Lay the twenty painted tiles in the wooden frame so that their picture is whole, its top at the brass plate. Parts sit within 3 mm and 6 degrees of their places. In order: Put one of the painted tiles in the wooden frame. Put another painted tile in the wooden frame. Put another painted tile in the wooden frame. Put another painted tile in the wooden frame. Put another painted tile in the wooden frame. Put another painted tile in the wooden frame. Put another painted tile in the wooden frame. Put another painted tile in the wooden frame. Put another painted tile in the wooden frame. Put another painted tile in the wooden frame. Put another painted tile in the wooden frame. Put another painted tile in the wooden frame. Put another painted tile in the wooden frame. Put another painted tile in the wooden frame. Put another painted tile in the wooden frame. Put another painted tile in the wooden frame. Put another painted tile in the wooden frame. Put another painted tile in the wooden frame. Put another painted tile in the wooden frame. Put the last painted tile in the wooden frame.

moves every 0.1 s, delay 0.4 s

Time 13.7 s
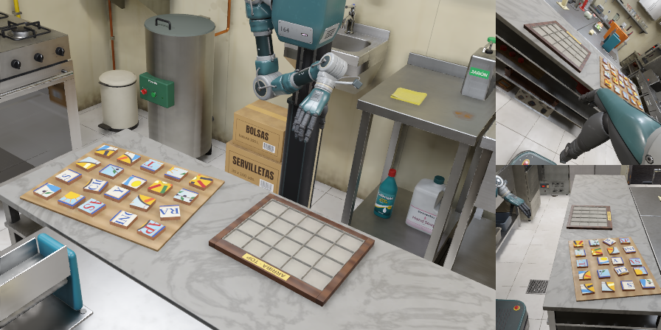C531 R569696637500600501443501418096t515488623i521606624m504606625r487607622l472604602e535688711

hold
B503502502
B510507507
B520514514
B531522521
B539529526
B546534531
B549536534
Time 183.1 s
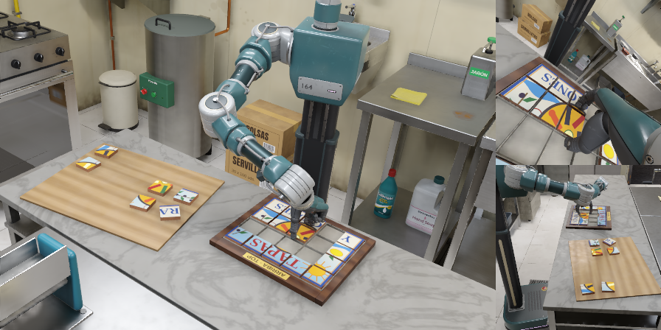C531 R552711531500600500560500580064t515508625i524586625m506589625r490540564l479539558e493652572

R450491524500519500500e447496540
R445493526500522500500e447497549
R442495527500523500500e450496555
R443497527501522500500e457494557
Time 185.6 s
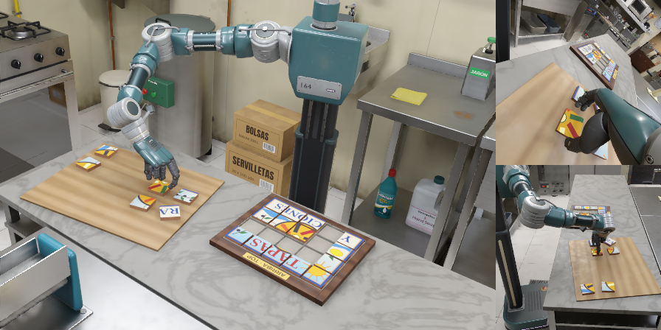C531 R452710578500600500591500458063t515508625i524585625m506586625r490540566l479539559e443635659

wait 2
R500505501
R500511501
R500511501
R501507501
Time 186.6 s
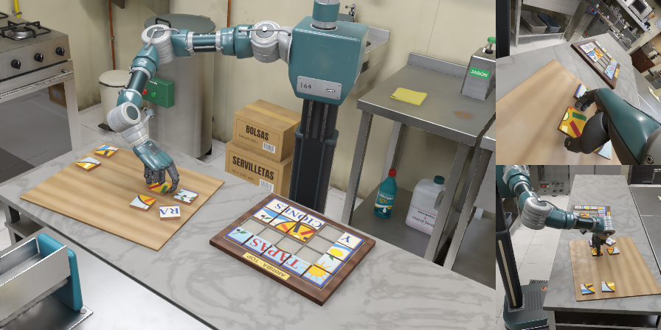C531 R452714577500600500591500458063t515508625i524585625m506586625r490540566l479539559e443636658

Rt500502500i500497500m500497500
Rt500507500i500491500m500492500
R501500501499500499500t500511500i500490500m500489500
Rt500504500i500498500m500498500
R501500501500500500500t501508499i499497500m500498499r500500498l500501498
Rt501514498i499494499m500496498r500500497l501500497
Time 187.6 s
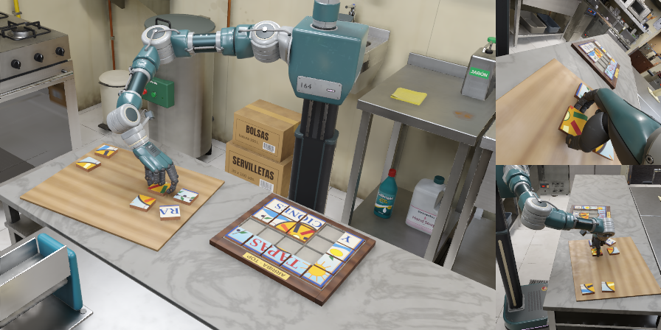C531 R452715577501600499591499458051t515513625i524580625m506580625r490540566l479539559e443636658

R501492501t501515498r500500497l500500498
R502486500
R508482496500501500500r500501497l500501498
R516481491
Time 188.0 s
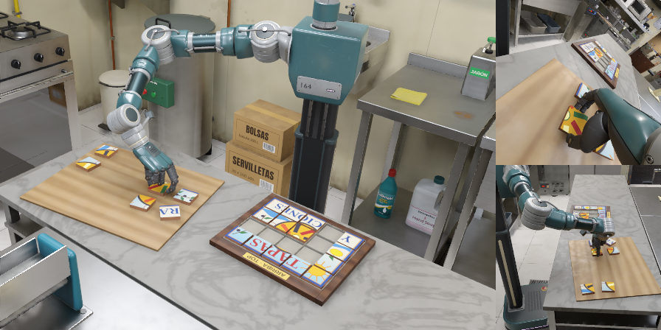C531 R452715577501600500591499458049t515514624i524578625m506579625r490540562l479540555e443636657

R527483484500502500500
R537486478500503500500r499501499l500501499e499502487
R547489472500503500500e498503480
R553490468500503500500
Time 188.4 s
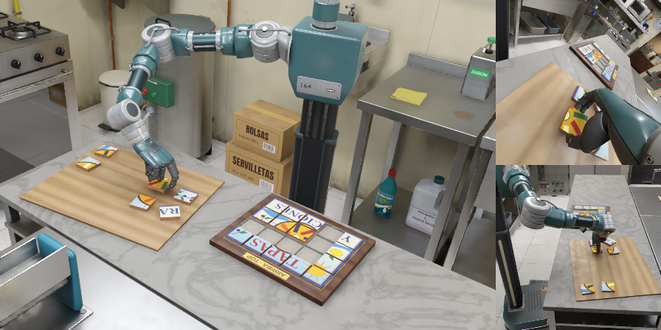C531 R452711577501600500591499458049t515514624i524578625m506578625r491540559l479540553e443635658

R555492466500503500500i500492499r500501499l500500499
R555494466499504500500
R555497467499504500500
R555497467500503500500
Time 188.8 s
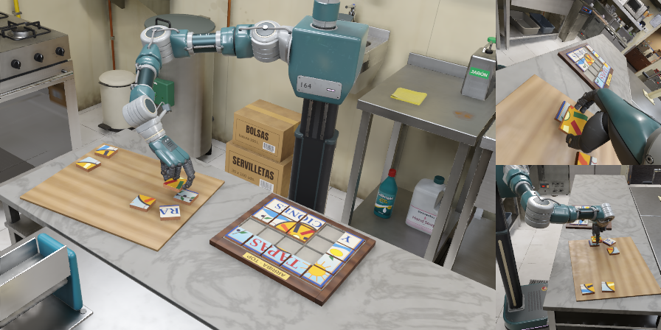C531 R467704567501600500589499455049t515514624i524578625m506578625r490542557l478542552e443636653

R556498466500503500500
R556500466499504500500e515509452
R555501467499504500500e518506452
R554502467499503500500
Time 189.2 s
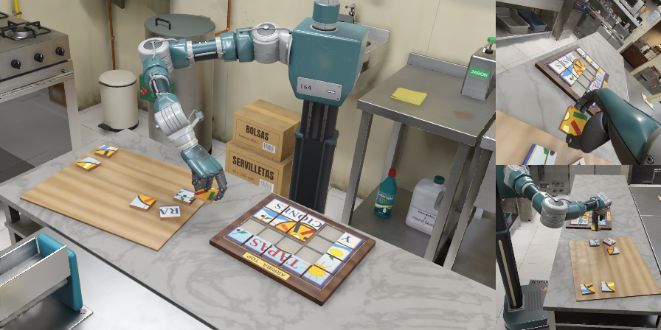C531 R488702554501600500587500451049t515514624i524578625m507578625r490542556l478542551e444641637

R554505467499503500500
R553506468499504500500
R546508473
R537509479500502500500
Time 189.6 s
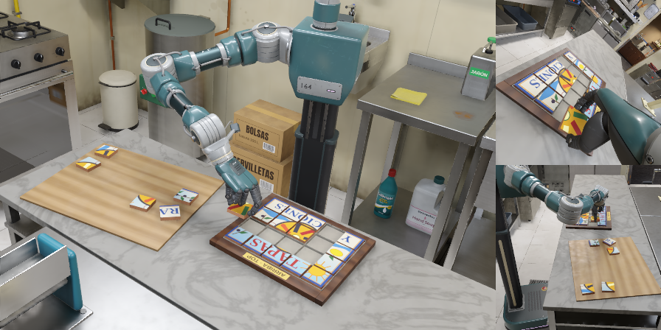C531 R514702537500600500584500446049t515514624i524578625m507578625r490542556l478542551e450645616

R524510487500502500500
R514510493e510503490
R506506497499501500500
R502501499
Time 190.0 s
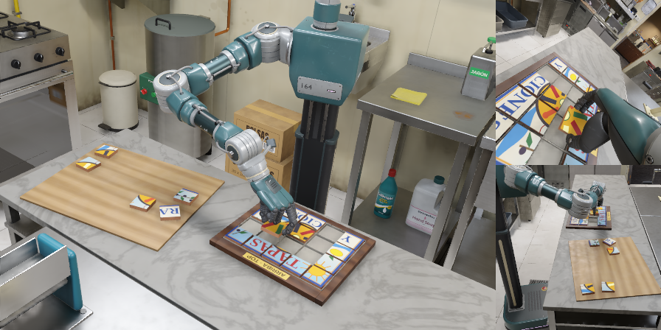C531 R535705523500600500582500442049t515514624i524578625m507578625r490542556l478542551e462650597

hold
hold
hold
hold
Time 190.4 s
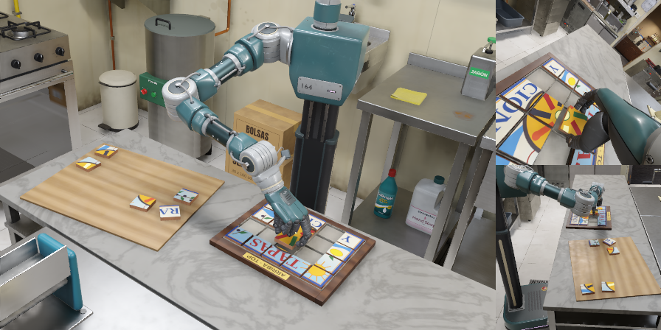C531 R542709518500600500581500441049t515514624i524578625m507578625r490542556l478542551e467651591

R501500501
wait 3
R502504502t501513499i499493500m499494499
R504509503500501501500t501511499i499494500
R503510502t501510499m499495499
R502508501t501509499i500495499
Rm500496499
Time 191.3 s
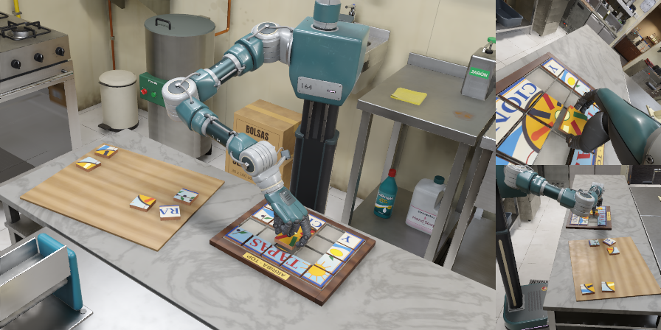C531 R542709518501600500580499441049t515514624i524578625m507579625r490542556l478542551e467652591

R502501501t501509499r500501500
hold
Rt501508499
Rt500506500i500497500m500498500
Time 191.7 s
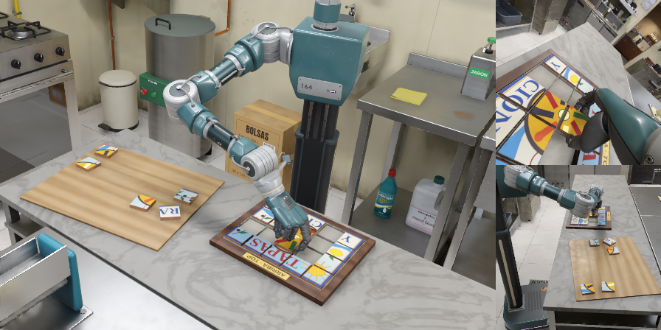C531 R542713519500600500580500440050t515514624i524578626m506578625r490542556l478542551e468653591

R502500500t500502500i500499500m500499500
Rt500499500i500501500m500501500
R502500500t500499500i500501500m500501500
Rt500499500i500502500m500502500
Rt500498500i500503500m500503500
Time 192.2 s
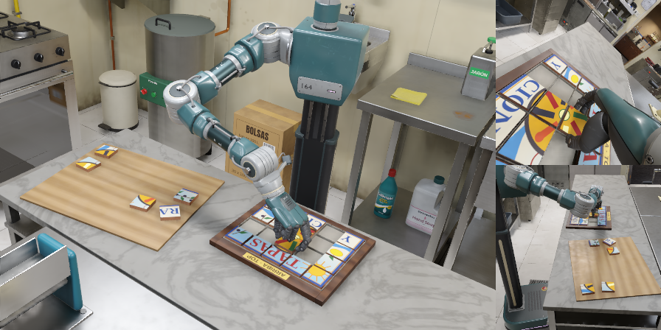C531 R543714519500600500580500440050t515513624i524578625m506578625r490543556l478542551e468654591

Rt500496500i500506500m500505500r500499501l500499501
Rt500497500r500499502
Rm500503500r500497504l500499504
R501499501r500498507
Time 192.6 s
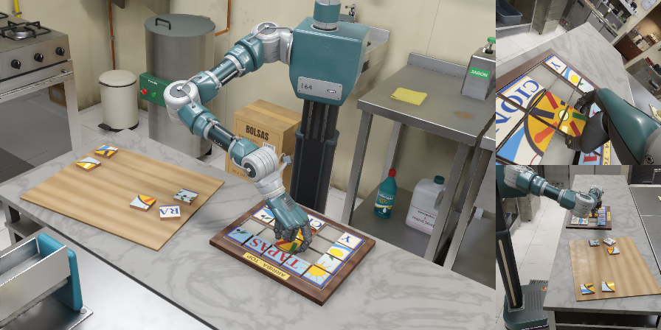C531 R543714519500600500580500440053t515511624i524579625m506580625r490543556l478542551e468654591

R501493501l501499506
R500487501500501499500r500500504l501500503
R496484505500505499500r500500502l500500502
R489483510500509500500r500500502l500500502
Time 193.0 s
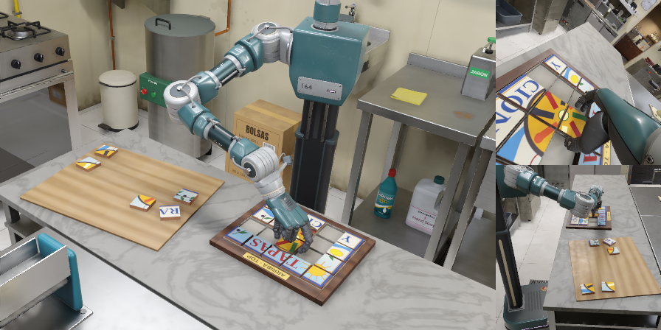C531 R543714519500600500580500440062t515508624i524585625m506585625r490542558l478540552e468654591

R477484516500514501500
R468487522500518500500
R460490529500522500500i499500500
R454492533501524500500l501499501
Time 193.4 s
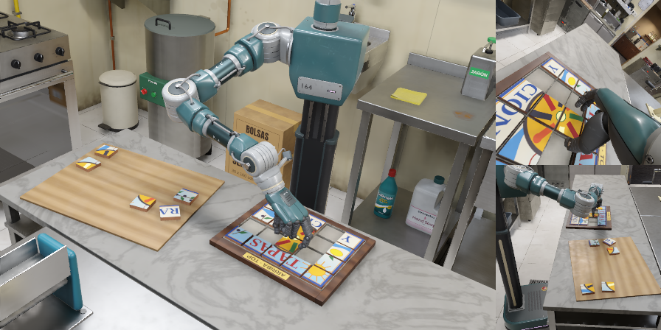C531 R542709519501600500578499438062t515508624i524586625m506585625r490540565l478540557e467652592

R453495533501525500500e474492550
R453497533500526500500e478490551
R453499533500526500500e482490552
R452500534501525500500e486489552
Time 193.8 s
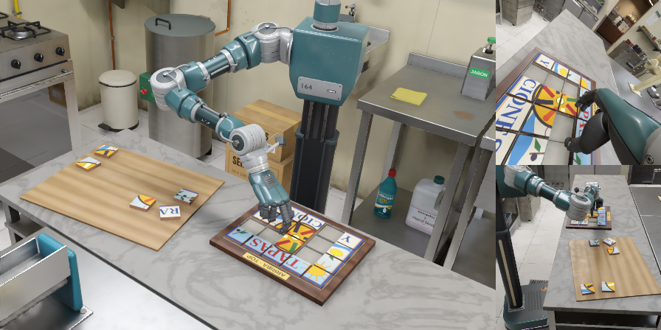C531 R529704528500600499560499420062t515508624i524586625m506585625r490540566l478540559e456649605

R452502533501525500500e489488551
R453504533500525500500e493486549
R453506533500525500500
R454507532501525501500
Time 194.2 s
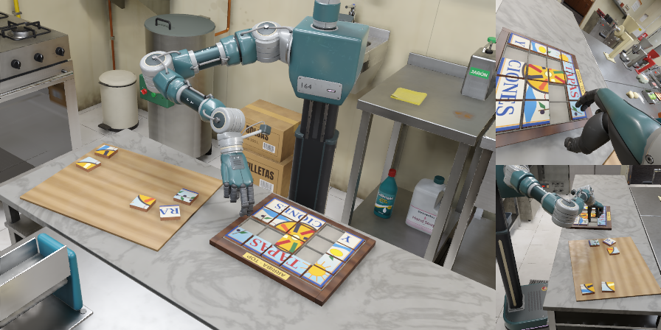C531 R510702541501600499530499405063t515508624i523586625m506585625r490540566l479539560e446645628

R461510528501522501500
R470511522500517500500
R481512514500512500500
R490511508501508500500
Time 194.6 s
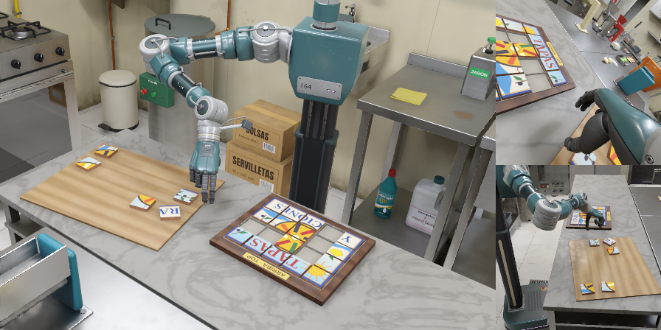C531 R489703556501600499493499400063t515508624i523586625m506585625r490540566l479539560e443640649

R497506503
R501502501500501501500
hold
R502499501500500500500
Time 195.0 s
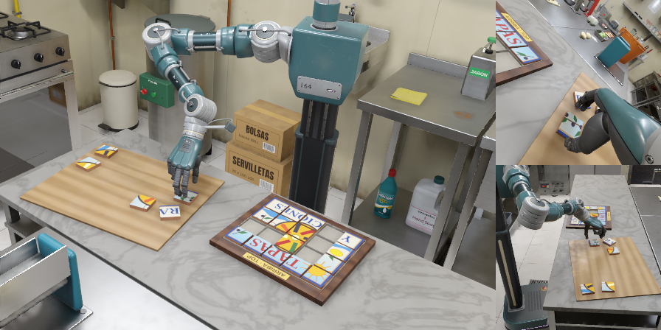C531 R473708567501600499462500407063t515508624i523586625m506585625r490540566l479539560e444635660

hold
R501499500
R501501500
R500507499
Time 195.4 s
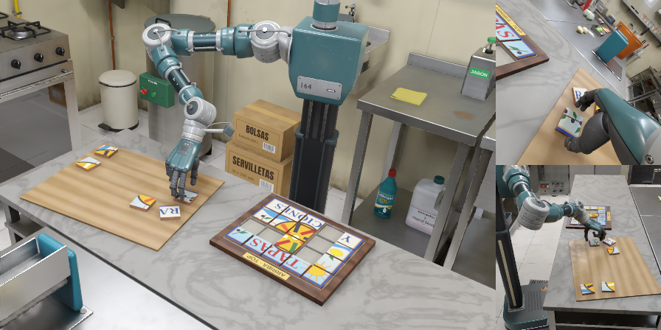C531 R472710568500600500459500409063t515508624i523586625m506585625r490540566l479539560e444636660

R500513499
R500513500
R501509501500500501500
R502504501
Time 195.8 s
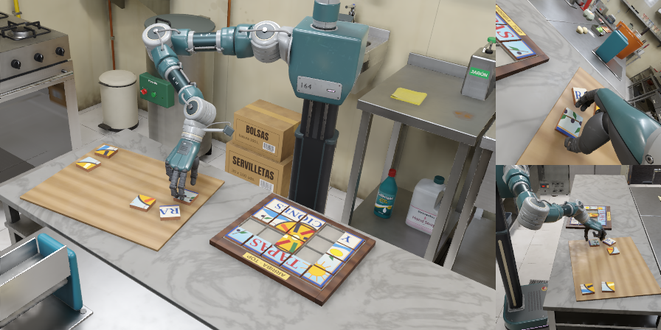C531 R472710568500600500459500409063t515508624i523586625m506585625r490540566l479539560e444636660

hold
R501500500
hold
Rt500503500i500497500m500497500
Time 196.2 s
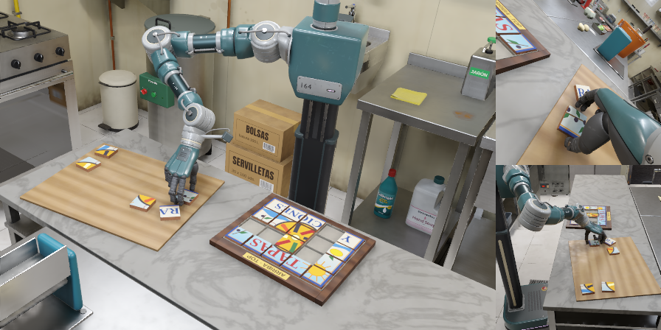C531 R471715568500600500459500409063t515508624i523586625m506585625r490540566l479539560e444638659

Rt500508500i500492500m500492500
R501500501499500500500t500501500i501500500m500499500
Rt500506500i500498500m500497500r500500499l500500499
Rt501511499i500495500m500495499r500500497l500500497
Rt501516498i499492499m500492498l501500497
Rr500500497
